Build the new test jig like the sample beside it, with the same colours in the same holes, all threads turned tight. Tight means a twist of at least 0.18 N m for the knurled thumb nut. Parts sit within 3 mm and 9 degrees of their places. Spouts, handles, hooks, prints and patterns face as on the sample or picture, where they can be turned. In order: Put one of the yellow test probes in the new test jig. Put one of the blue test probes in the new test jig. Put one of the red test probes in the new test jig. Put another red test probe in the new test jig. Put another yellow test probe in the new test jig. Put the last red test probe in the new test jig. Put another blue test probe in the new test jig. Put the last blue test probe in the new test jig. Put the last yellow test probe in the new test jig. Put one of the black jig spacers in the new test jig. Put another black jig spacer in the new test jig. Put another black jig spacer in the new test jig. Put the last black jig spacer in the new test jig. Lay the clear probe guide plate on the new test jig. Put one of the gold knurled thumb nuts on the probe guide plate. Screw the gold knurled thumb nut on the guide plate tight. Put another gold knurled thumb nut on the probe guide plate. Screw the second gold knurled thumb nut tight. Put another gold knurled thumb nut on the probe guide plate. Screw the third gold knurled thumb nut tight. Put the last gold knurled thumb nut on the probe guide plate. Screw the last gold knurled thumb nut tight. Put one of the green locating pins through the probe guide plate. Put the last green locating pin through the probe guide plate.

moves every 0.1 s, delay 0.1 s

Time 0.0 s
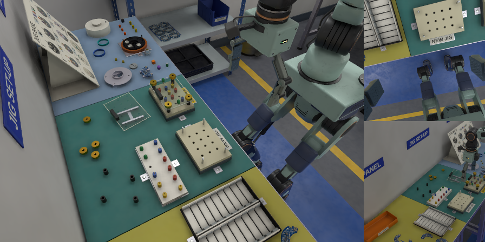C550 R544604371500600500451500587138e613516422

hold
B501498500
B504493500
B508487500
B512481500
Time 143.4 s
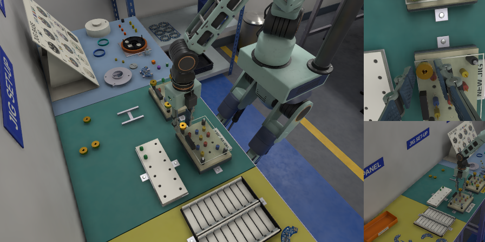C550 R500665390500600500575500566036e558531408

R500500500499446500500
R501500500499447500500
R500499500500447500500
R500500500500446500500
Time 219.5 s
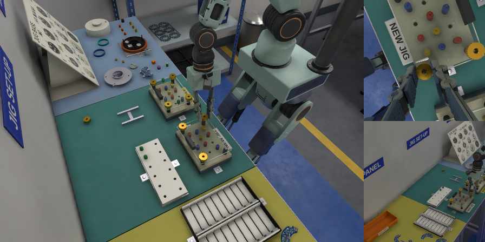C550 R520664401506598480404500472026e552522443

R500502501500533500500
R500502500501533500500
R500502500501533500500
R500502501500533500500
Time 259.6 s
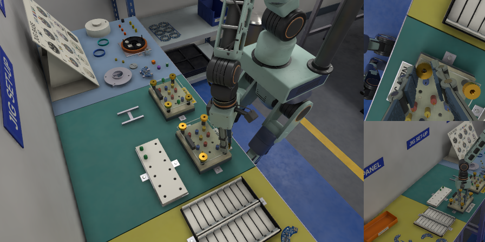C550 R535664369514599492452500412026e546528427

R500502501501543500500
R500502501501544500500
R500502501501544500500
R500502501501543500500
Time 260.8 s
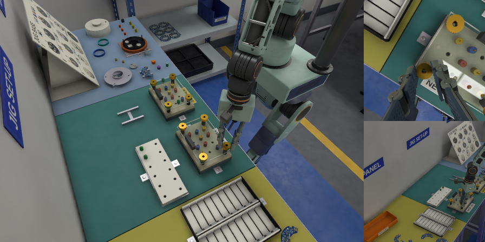C550 R536664369495599485404500527026e565523422

hold
hold
hold
R500500500501498500500
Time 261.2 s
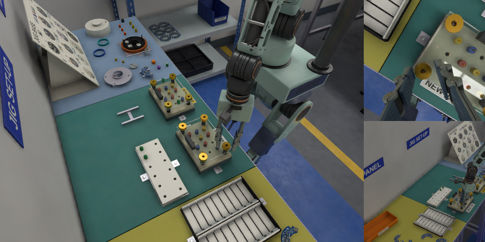C550 R536665370495599484404500527037e565523422

R500500500501489500500
R500500499502476499500
R500499499502462500500
R500500499503452500500
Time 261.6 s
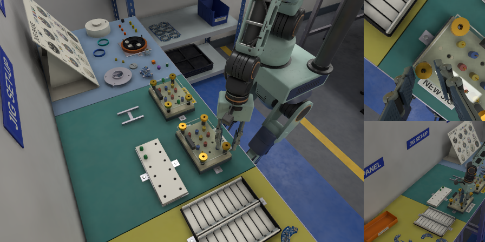C550 R536665369498599486400500510037e562523423

R500500500503449501500
R500500500503447501500e486505499
R501500500503446502500
R500500499502447503500
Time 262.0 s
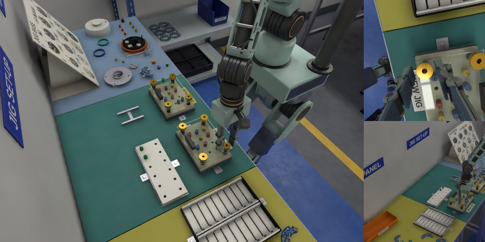C550 R536665369506600492421500439037e555526423

R499500499501447503500
R500500499501447503500
R500500499500448504500
R500500499499450504500
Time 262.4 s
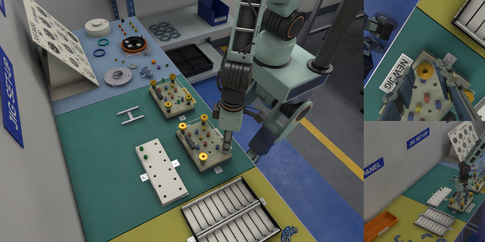C550 R536665369505600500488500401037e550528423

R500500500499459503500
R500500500499471502463
R500500500499485501500
R500500500500495500500
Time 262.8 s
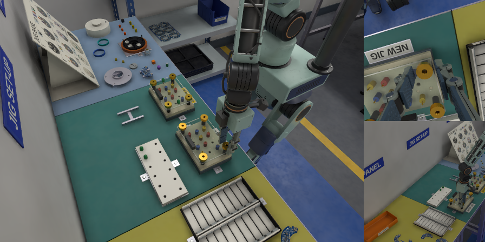C550 R536665369500600500547500412037e548528425

hold
hold
hold
hold
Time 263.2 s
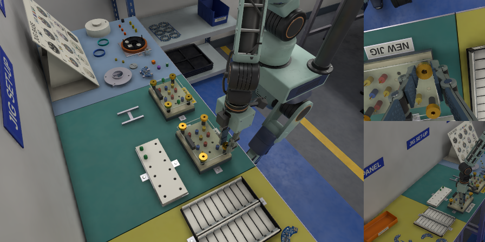C550 R536665369500600500552500414025e547528425

hold
R499500500500523500500
R499500500500545500500
R499500500500554500500
R499500500500555500500
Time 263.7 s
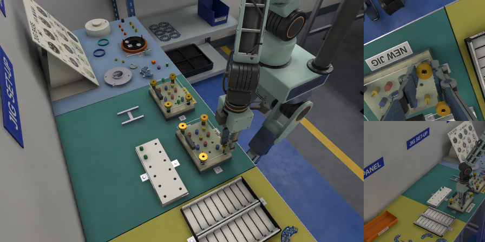C550 R536665369500600500522500402025e550527424

R499500500500554500500
R499500500500555500500
R499500500500555500500
R499500500500555500500
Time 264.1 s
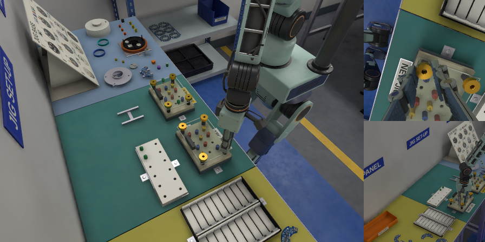C550 R536665369500600500445500417025e555526421

R499500501500554500500
R499500501500554500500
R499500501500555500500
R499500500500555500500
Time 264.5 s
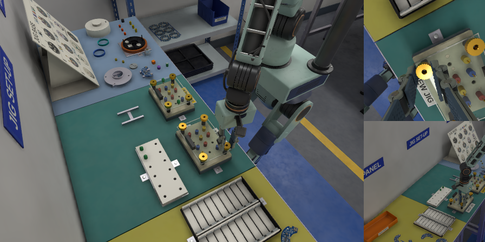C550 R536665369499600500401499483025e561526418

R499500500500555500500
R499500501500555500500
R499500501500555500500
R499500501500554500500
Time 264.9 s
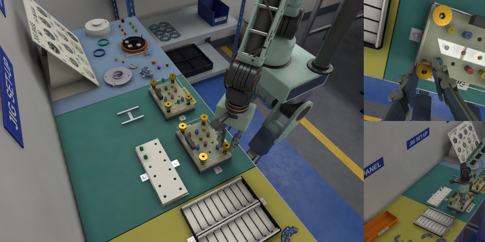C550 R536665369499600500420500560025e566526415

R499500501500555500500e514501491
R499500501500555500500
R499500501500555500500
R499500501500555500500
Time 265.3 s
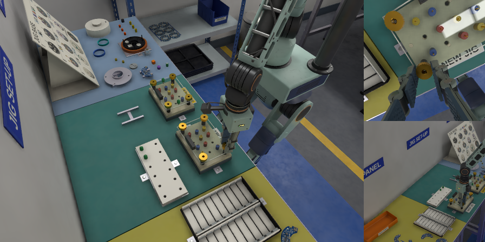C550 R536665369500600500488500599025e571526411

R499500501500555500500
R498500501500555500500
R498500501500555501500
R498500501500555501500
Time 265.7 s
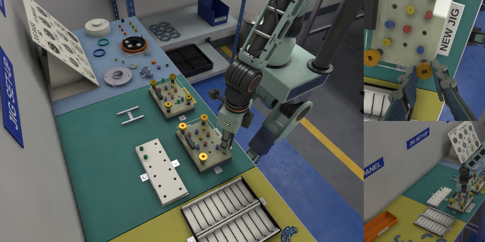C550 R536665368500600500564500577025e576527408

R498500501500555501500
R498500501501555501500
R498500501501555501500
R498500502500555501500
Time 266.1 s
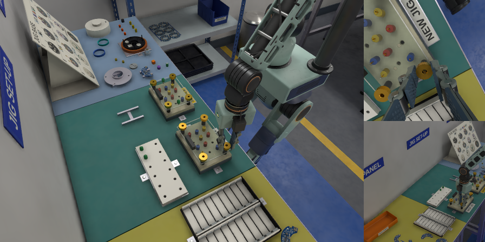C550 R536665368500600500600500508025e582529404

R498500502500555501500
R498500502501552501500
R498500502501532501500
R498500501501512501500
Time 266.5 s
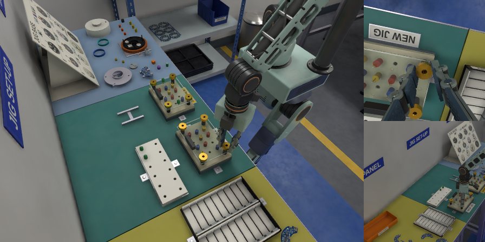C550 R536665368500600499575499434025e589532400

hold
hold
R498500502501500500512
hold
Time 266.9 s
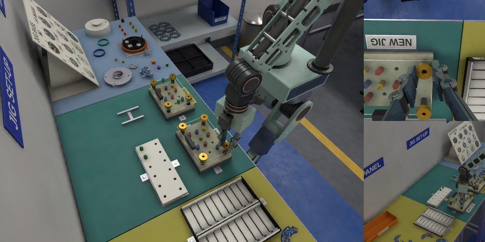C550 R536665368500600499568499427025e590532400

R498500501
hold
R500500500500496501500
R500500500500478500500
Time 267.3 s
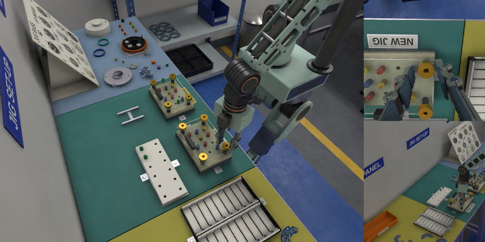C550 R536665369500600500568500427037e589532399

R501500500500457500500
R500500500500447500500
R500500500500446500500e487494509
R501500500500446499500
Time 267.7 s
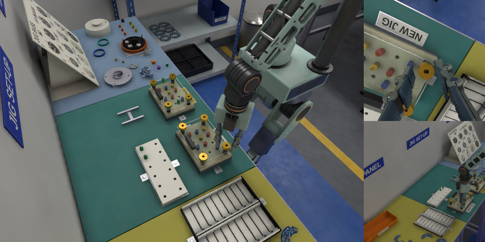C550 R536665369499600500596500471037e585530402

R501500499500446499500
R500500500500446500500
R500500500500446500500
R500500500500446500500
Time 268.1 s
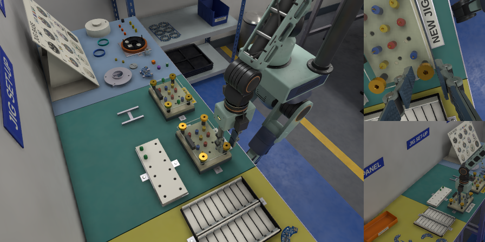C550 R536665369500600500587500549037e579528406

R500500500500446500500
R501500500500446499500
R500499500500447499500
R499500499500447500500
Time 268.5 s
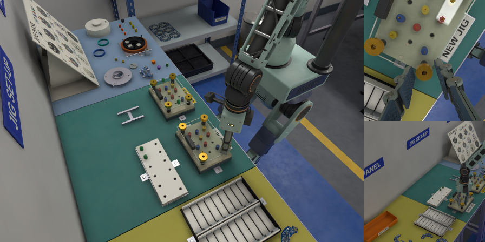C550 R536665369500600500524500597037e573527410

R500500499500446500500
R501500500500446500500
R500500501500446499500
R500500501500446499500
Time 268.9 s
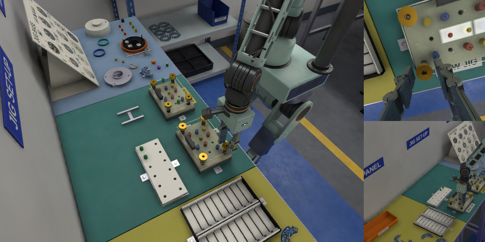C550 R536665369499600500446500584037e568526413

R500500500500446500500
R500500499500446500500
R500500500500446500500e491500505
R500500500500447500500
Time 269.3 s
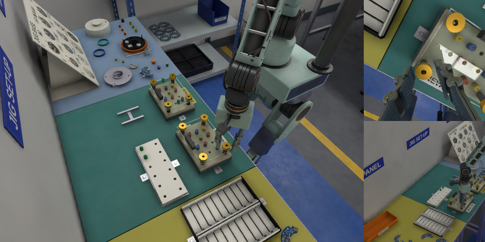C550 R536665369500600500402500519037e562526416

R500500500500447500500
R500500500500446500500
R500500500500446500500
R501500500500445500500
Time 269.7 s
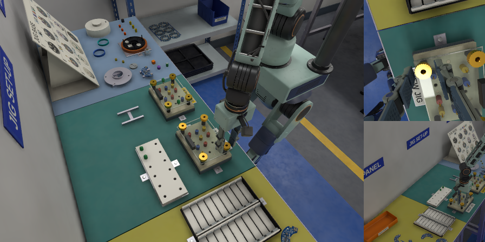C550 R536665369499600500418500443037e558526419

R500500500500446499500
R500500500500446499500
R500500500500446500500
R500500500499446500500e490502507
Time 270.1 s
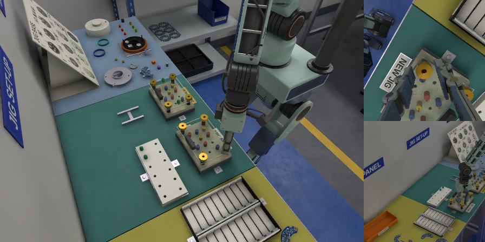C550 R536665369500600500485500401037e552527422

R500500500499450500463
R500500500500468500500
R500500500500489500500
hold
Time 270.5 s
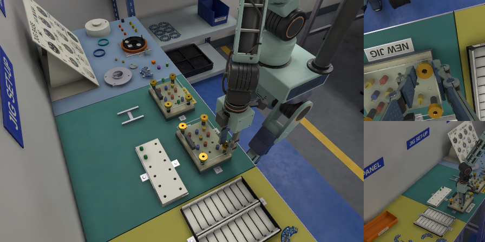C550 R536665369500600500550500414026e547528425

hold
hold
hold
hold
R499500500500522500500
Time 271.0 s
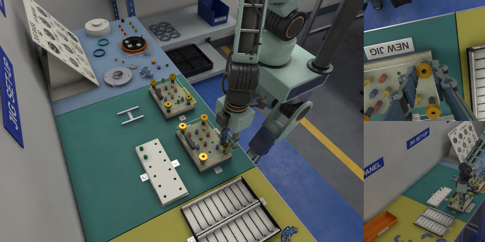C550 R536665369500600500551500414026e547528425

R499500501500545500500
R499500501500554500500
R499500501500554500500
R499500500500554500500
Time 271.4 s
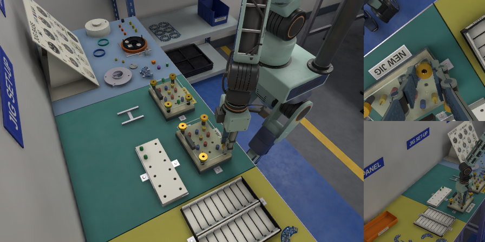C550 R536665369500600500501500400026e551527423

R499500500501555500500
R499500500500555500500
R499500500500554500500
R499500500501554500500
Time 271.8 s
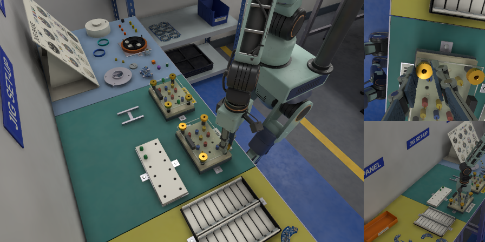C550 R536665369500600499428499430026e557526420

R499500500500554500500
R499500500500554500500
R499500500500554500500
R499500500500554500500
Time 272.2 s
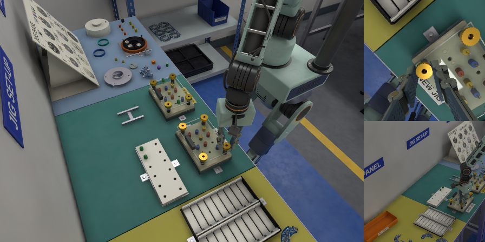C550 R536665369499600500400499503026e562526417

R499500500500554499500
R499500500500554500500
R499500500500555500500
R499500500500555500500
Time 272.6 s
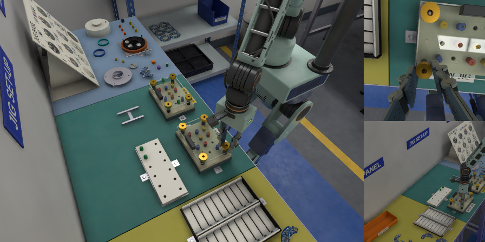C550 R536665369499600500433500575026e567526414

R499500500500554500500
R499500500500554500500
R498500500500554500500
R498500501500554500500
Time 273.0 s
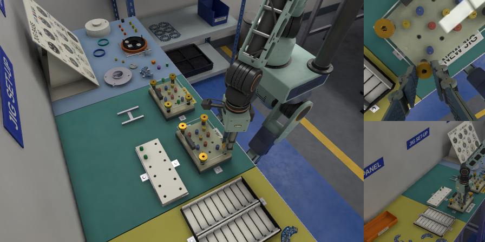C550 R536665369500600500509500600026e572526410

R498500501500554501500
R498500501500554501500
R498500501500554501500
R498500501501554501500e518506489
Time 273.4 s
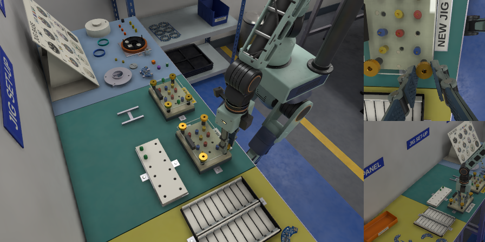C550 R536665368500600500578500562026e577527407

R498500501501554501500
R498500501501554501500
R498500501501555501500
R498500502501555501500
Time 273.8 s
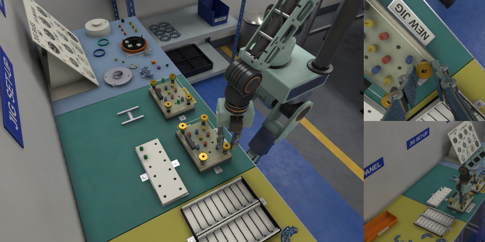C550 R536665368500600499599500487026e584530403

R498500502501551501500
R498500501501532500500
hold
R498500501
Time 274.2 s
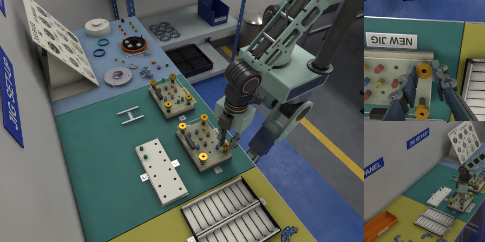C550 R536665368500600499569499428026e590533399

R498500501500500501500
hold
hold
R498500501500499501511
hold
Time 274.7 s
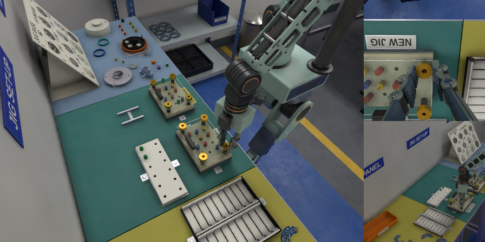C550 R536665368500600499568499426026e590533399

hold
hold
R501500500501496500500
R501500500501477500500
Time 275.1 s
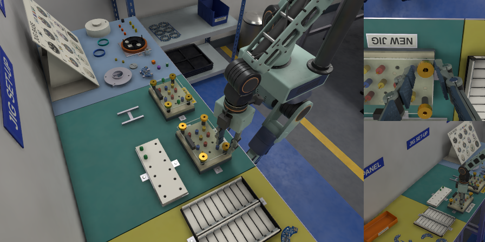C550 R536665368500600500568500427037e590533399

R500500500500457500500
R500499500500448499500
R501499500500446499500
R501500499500446500500
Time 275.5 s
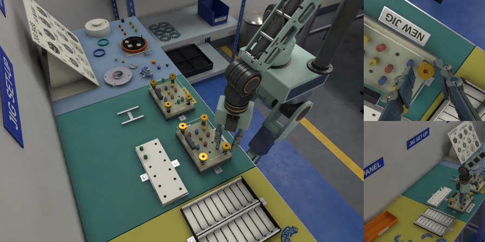C550 R536665368500600500598500481037e585530402

R501500500500446500500
R500499500500446500500
R500500500500446499500
R500500500500447499500
